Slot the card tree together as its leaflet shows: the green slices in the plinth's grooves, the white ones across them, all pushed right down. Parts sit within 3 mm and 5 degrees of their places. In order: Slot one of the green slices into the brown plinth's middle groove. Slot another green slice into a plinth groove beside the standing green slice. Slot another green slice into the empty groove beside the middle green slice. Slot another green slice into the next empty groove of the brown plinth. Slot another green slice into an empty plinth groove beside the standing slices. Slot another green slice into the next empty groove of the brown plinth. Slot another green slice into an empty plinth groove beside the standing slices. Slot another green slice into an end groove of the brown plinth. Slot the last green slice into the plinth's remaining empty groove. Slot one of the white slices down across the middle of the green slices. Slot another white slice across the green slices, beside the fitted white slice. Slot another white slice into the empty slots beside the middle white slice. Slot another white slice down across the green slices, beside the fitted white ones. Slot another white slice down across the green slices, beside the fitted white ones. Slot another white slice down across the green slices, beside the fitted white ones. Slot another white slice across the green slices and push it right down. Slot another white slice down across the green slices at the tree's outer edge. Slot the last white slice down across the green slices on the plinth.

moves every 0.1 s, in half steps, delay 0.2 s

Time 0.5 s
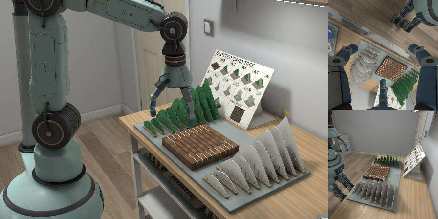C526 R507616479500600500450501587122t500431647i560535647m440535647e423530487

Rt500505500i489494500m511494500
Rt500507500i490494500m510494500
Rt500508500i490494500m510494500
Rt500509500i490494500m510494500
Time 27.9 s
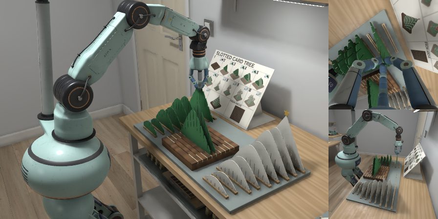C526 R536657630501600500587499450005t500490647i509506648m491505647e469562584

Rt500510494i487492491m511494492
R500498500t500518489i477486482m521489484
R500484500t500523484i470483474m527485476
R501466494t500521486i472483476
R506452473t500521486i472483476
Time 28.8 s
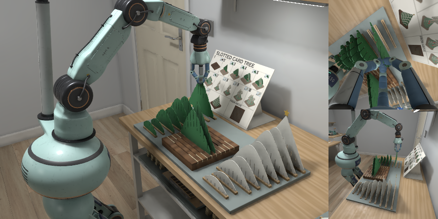C526 R538646622501600500587499450000t500494646i507505646m494502645e466555577

R525470399
R521478398
R516486395
R503496396
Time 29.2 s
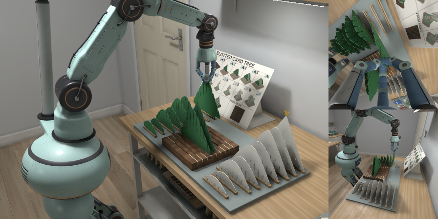C526 R543638600501600501587500450000t500494646i507505646m494502645e465550567

R489506395498500502500
R476512400
R468518407
R469524421
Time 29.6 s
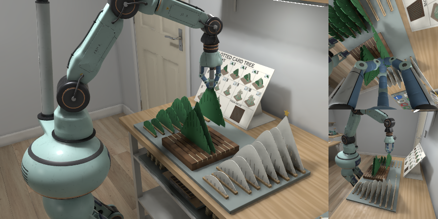C526 R542638577500600500587500451000t500494646i507505646m494502645e461545558

R473526440
R480526461
R489524475
R494516488
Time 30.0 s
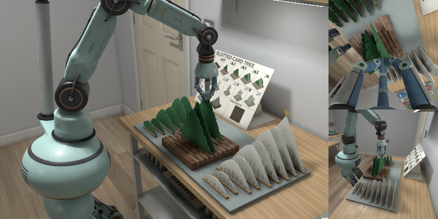C526 R535643561500600500587500451000t500494646i507505646m494502645e458543554

hold
hold
hold
R498506500500496500500
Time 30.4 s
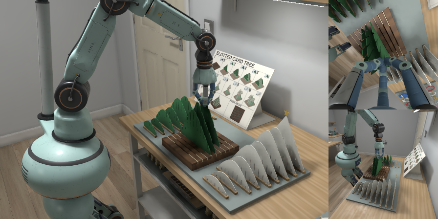C526 R534646559500600500587500451000t500494646i507505646m494502645e458543554

R496514499500494500500
R498518500
R500516500500498502500
R502512502493500511500
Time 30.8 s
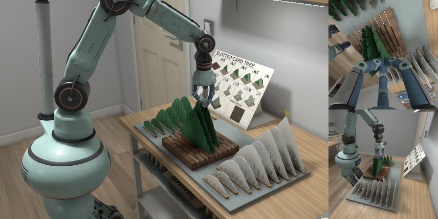C526 R534649559500600499588500453000t500494646i507505646m494502645e459543554

R503506503487500522500
R505506503486500527500
R505506503483500529500
R504506501486500526500
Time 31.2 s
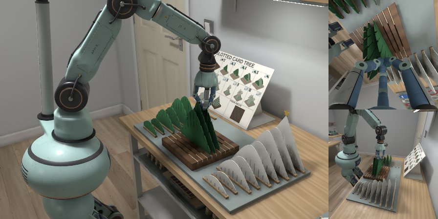C526 R534650559486599492588508453000t500494646i507505646m494502645e466548556

R502504500489500520500
R500502500493500511500
hold
hold
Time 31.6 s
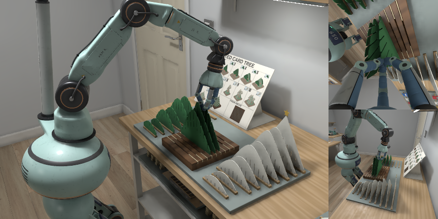C526 R535651559473595484586517452000t500494646i507505646m494502645e474555558

Rt500511494i485491491m514492491
Rt500499500i499500500m501500500
Rt500498500i502501500m498501500
Rt500496500i503502500m497502500
Rt500494499i505503499m495504499
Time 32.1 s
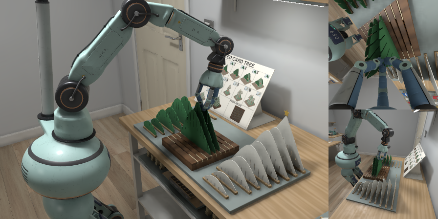C526 R534651559473595484586517452002t500491647i509506647m493502646e474555558

Rt500494500i505502500m494505500
hold
Ri502500500m498502501
hold
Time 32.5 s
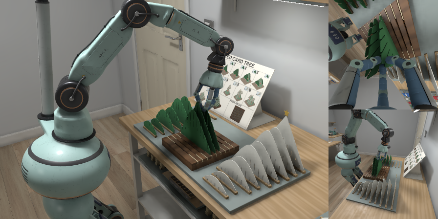C526 R534651559472595484586517452014t500485646i513508646m487507646e474555558

Ri499500500
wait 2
R500494500
R500486500
R500478500
R498476500
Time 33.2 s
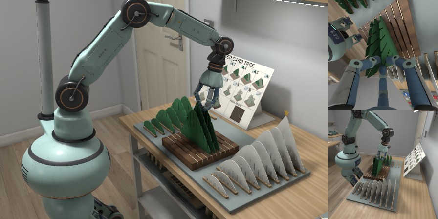C526 R534650559472595484586517452015t500484646i513508646m487507646e473555558

R498466510500494500500t500498500i502501500m498502500
R494448525503486497500
R487444548506476493500
R480454569506470491500
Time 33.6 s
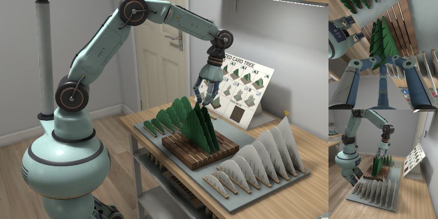C526 R534642561474595483588516456017t500483646i514509646m486508646e470552559

R476468579506468491500
R472482578508466494500
R467496572510464494500
R466506568510466494500
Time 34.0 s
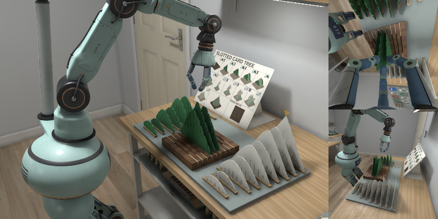C526 R529634577485597483597512480019t500482646i515509646m485509646e460546563

R465514564510466494500
R465522562512466494500
R466526560512466494500
R466532560512466494500
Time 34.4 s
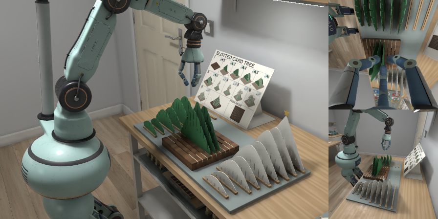C526 R522637592493599487599508507019t500482646i515509646m485509646e453542566

R468536560511466496500
R468544560511466496500
R471550557511468498500
R475554554511472498500
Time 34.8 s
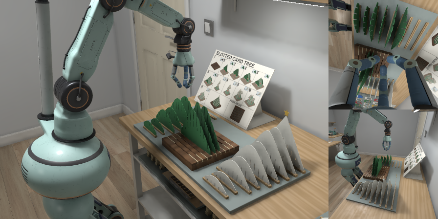C526 R515645605499600494594503533019t500482646i515509646m485509646e450542569

R482552541508478500500
R488544524506484499500
R495530511504490499500
hold
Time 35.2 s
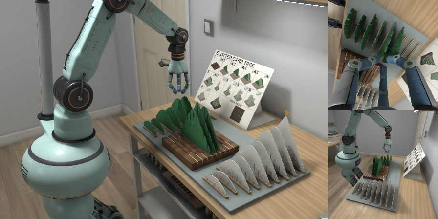C526 R511656615501600499587500549019t500482646i515509646m485509646e453544573

hold
R500500498
hold
R500508500
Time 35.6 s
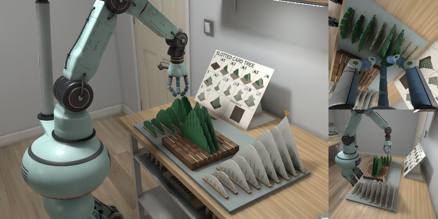C526 R510658615501600500586499551019t500482646i515509646m485509646e453545573

R500524500
R500534500500500502500t500505500i496497500m504497500
R502532500
R502524500t500505500
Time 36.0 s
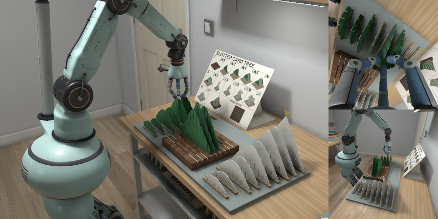C526 R510662615500600500586500551018t500483646i515509646m485509646e455546575

R500510500502500500500t500505500i496497500m504498500
Rt500505500i496498500m504498500
Rt500505500i496498500m504498500
Rt500499500i499500500m505497500
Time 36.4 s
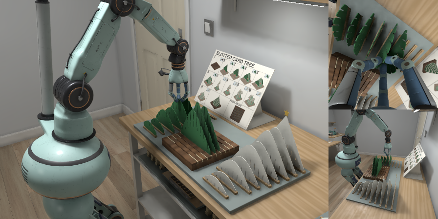C526 R511666615500600501586500551007t500489647i510506647m490506647e457548575

Rt500499500m505497500
R500492500t500501499i499498499m504497499
R500478500t500512495i488492493m510493493
R498456498t500520489i478487484m520488483
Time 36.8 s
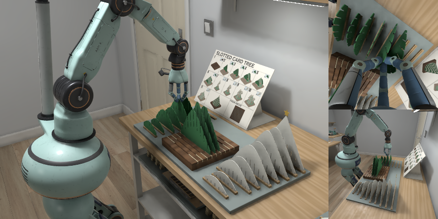C526 R511665615500600501586500551004t500489647i509505647m493505648e456547575

R497432495t500525484i472484477m526484476
R491418486
R486412470t500523485
R478420452500500498500
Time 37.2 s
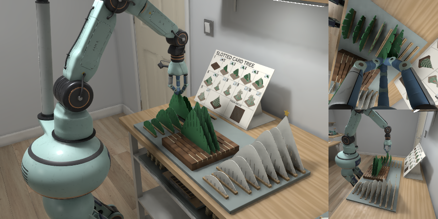C526 R510652613500600501586500551000t500492646i506504645m495504646e450542570

R470436434
R465456418
R465474410
R474488406498500500500
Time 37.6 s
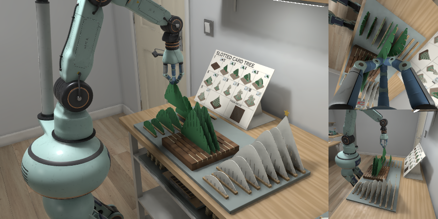C526 R504637600501600502586498550000t500492646i506504645m495504646e437534559

R490496401498500498500
R508504403
R530512406500500500500
R545522412
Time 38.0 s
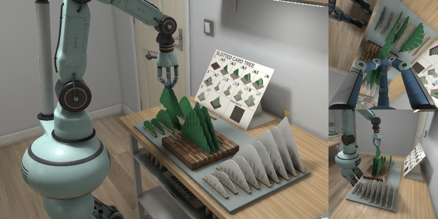C526 R501636579502600502586497551000t500492646i506504645m495504646e428531553

R549532413
R545540420498498498500
R544546426
R538548441
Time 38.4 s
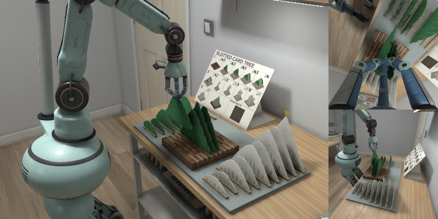C526 R510642560502600503586496551000t500492646i506504645m495504646e436533552

R532548458
R522542474
R514534485
R508522494
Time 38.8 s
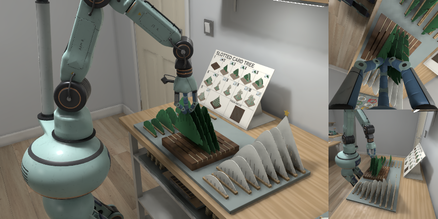C526 R517652550503600502586496551000t500492646i506504645m495504646e447537551

R502510498
R500502500
hold
hold
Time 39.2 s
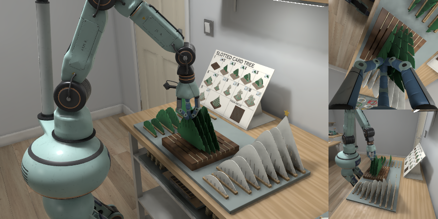C526 R518655549503600502586496551000t500492646i506504645m495504646e449538551

R500506502500502500500
R497510503
R497516503
R500520502500500498500
R502514500506500491500
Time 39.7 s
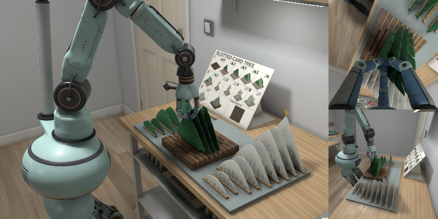C526 R518657550503600502586496551000t500492646i506504645m495504646e450538551

R502506498512500484500
R500502498515500481500
R502502498516500477500
R502502498516500477500
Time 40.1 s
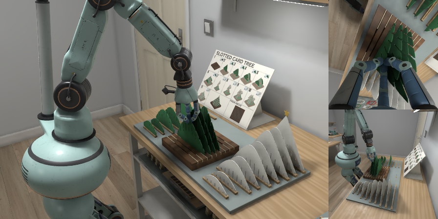C526 R518659550513599509585484550000t500492646i506504645m495504646e448537550

R502504498515500479500
R502504498513500480500
R502502498509500486500
R502500498504500491500
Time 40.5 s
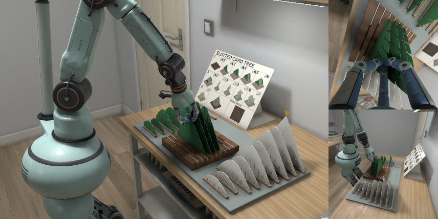C526 R519660550528594519581466547000t500493645i505505645m495505646e445536548

R502500500
hold
hold
Rt500519488i477484481m523485480
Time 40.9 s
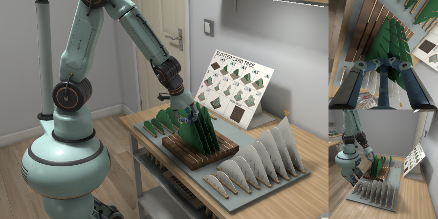C526 R519660550532593521580462547000t500493645i505506646m495505646e445536548

Rt500509495i489491491m511491491
Rt500496500i503499499m497499499
Rt500492501i508502501m492502500
Rt500491501i509502501m491502500
Rt500493501i508502501m491502501
Rt500497501i503501501m496501501
Rt500500501m500501500
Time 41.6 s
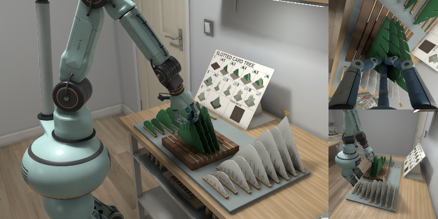C526 R520660550532592521580462547013t500485646i512507646m488507646e445536548

Rt500501500i499500500m501500500
hold
Rm501500500
Rt500501500
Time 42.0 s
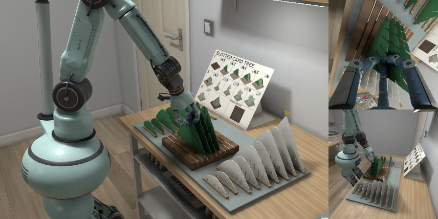C526 R520660550532592521580462547017t500484647i514508647m486508646e445536548

R500496500
R500486500500500502500
R500480500
R500476500
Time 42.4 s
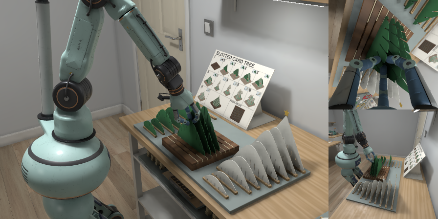C526 R520659550532592521580462547016t500485647i514508647m487508646e444535548

R495464505500506500500t500497500i501501500m498501500
R487444513499514504500
R480436534496520507500t500498500
R478442559494526509500
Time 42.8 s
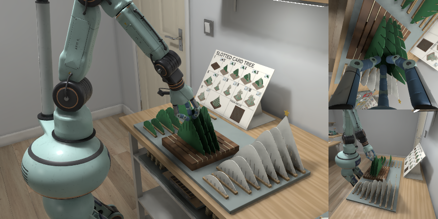C526 R519652550531593520582463544017t500484647i514508647m486508646e436533549

R483456576495530511500i501500500
R490472580495532511500
R496486581497534512500
R502494582499534512500
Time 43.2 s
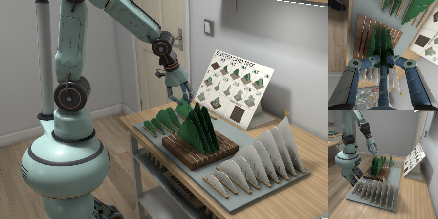C526 R515641563528595510591470528019t500482647i515509647m485509646e426531551

R504500581499534512500
R505502577499532512500
R505506577501532513500
R507510576501534513500
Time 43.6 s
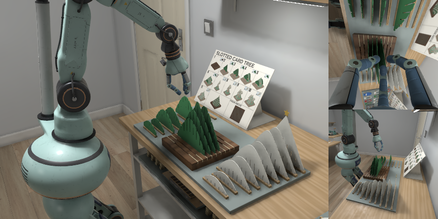C526 R515640581521598502598479505020t500482647i515509647m485509646e433533555

R507516576501532513500
R509522578504532511500
R508528580504532511500
R508536580504532511500
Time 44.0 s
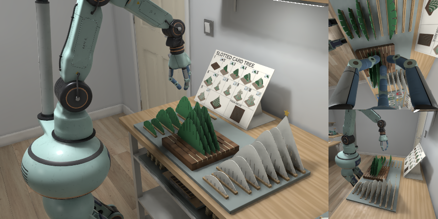C526 R516642598512599498597488481020t500482647i515509647m485509646e444538563

R510542574504530509500
R509548561504524509500
R506548545505518507500
R504542526505514503500
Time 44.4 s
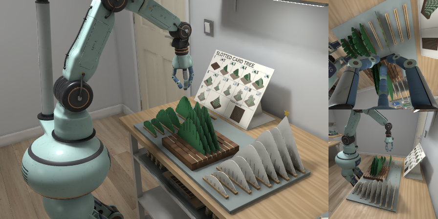C526 R518650614503600498591496458020t500482647i515509647m485509646e455546574

R501528513504508501500
hold
hold
hold
